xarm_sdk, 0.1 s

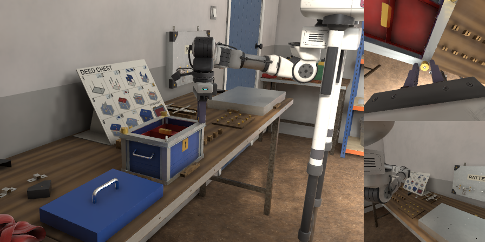R 440 545 140, 0 -1 -100, 55 -83 1, 29. Base. Camera -20 1523 445, 46 -84 -28, -88 -48 2
arm.set_servo_cartesian([440.2, 545.3, 140.3, 179.6, 0.1, 33.6])
arm.set_gripper_position(222)
base.move(0.0, 0.0, 0.0)

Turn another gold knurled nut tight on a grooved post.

arm.set_servo_cartesian([440.1, 545.2, 140.3, 179.6, 0.1, 33.7])
arm.set_gripper_position(0)
base.move(0.0, -0.1, 0.0)
